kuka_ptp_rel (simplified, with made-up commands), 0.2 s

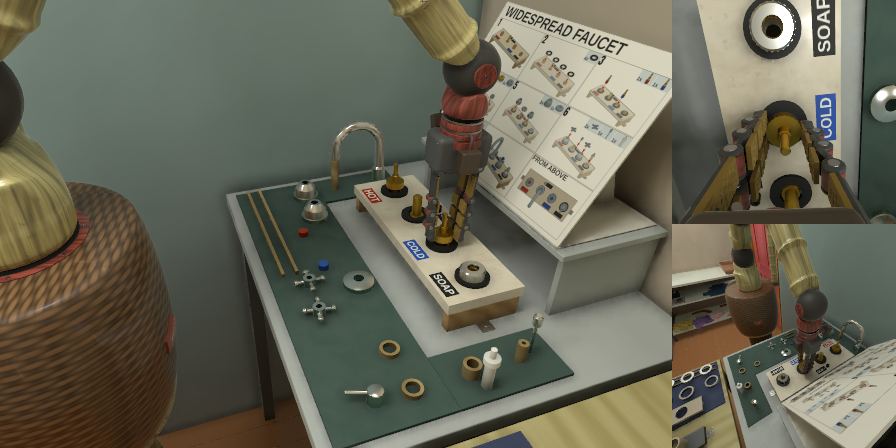R joints -13 32 31 74 1 44 91, 656 145 88, -4 0 -100, -98 -18 4, 34. Torso joints 253. Camera 398 -597 599, 8 83 -55, 100 -10 -1

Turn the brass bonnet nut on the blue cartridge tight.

PTP_REL {A1 -0.02, A2 -0.03, A3 0.02, A4 0.04, A5 -0.05, A6 -0.08, A7 3.53}
GRIP(24.5)
